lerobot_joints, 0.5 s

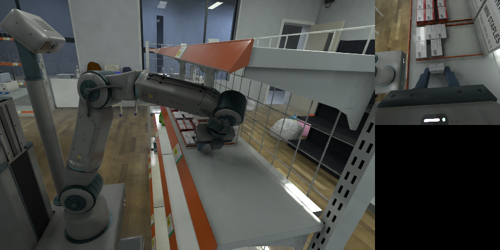R joints 5 12 -21 87 37 98 -116, 488 -45 980, 0 60 -80, 100 0 0, 39. Torso joints 257. Base. Camera 291 -560 1280, 22 90 -38, 98 -21 5
{"j1.pos": 5.1, "j2.pos": 11.9, "j3.pos": -21.1, "j4.pos": 87.2, "j5.pos": 37.1, "j6.pos": 98.4, "j7.pos": -116.3, "grip.pos": 35, "t1.pos": 257.2, "forward.pos": 0.0, "left.pos": 0.0, "turn_left.pos": 0.0}

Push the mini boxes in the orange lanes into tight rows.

{"j1.pos": -15.8, "j2.pos": 6.0, "j3.pos": -13.7, "j4.pos": 89.2, "j5.pos": -14.0, "j6.pos": 85.7, "j7.pos": -86.8, "grip.pos": 35, "t1.pos": 257.2, "forward.pos": 0.0, "left.pos": 0.1, "turn_left.pos": 0.0}
